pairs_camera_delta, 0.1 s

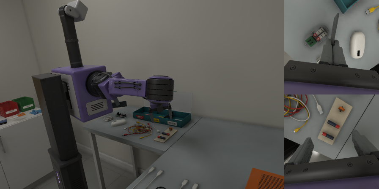R 111 136 1122, 20 83 52, 98 -19 -6, 94. L -188 71 1522, 44 86 25, 6 25 -97, 6. Base. Camera 573, -12 -96 -26

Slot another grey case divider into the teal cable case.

R: position x=+0 y=+0 z=+0 | L: position x=+29 y=-6 z=+5 rotation rx=-1.3 ry=-12.4 rz=-3.6 grip=-6 | base forward=+0 left=+0 turn_left=+0.0
